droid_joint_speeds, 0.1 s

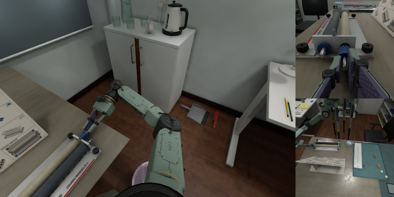R joints 17 63 -78 68 -47 106 -95, 599 286 782, -86 43 -28, 44 90 0, 10. Torso joints 611. Base. Head 2 45. Camera 238 3 1343, 71 2 -70, 3 -100 0

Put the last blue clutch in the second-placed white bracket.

[0.01, -0.02, -0.01, 0.07, -0.01, -0.05, 0.04, 1.00, 0.000, 0.000, 0.000, 0.00, 0.00, 0.00]
